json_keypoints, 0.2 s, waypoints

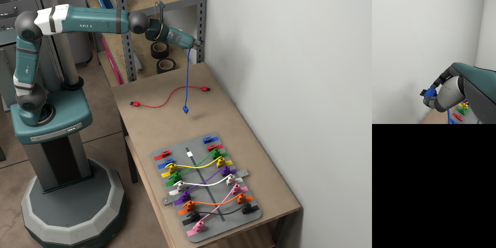R 244 620 453, -32 70 -64, 91 42 0, 11, tips 16 29 124, 15 64 126, 7 45 63. Base. Camera 1357 119 1434, -60 25 -76, 38 92 0
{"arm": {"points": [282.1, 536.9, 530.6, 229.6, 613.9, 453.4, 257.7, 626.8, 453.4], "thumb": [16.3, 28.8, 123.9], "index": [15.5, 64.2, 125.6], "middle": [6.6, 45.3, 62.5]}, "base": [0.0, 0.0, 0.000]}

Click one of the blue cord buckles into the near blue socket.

{"arm": {"points": [282.7, 536.8, 530.6, 235.0, 616.1, 453.4, 253.2, 624.4, 453.4], "thumb": [17.4, 44.4, 119.2], "index": [17.1, 47.8, 120.4], "middle": [6.6, 45.4, 62.7]}}
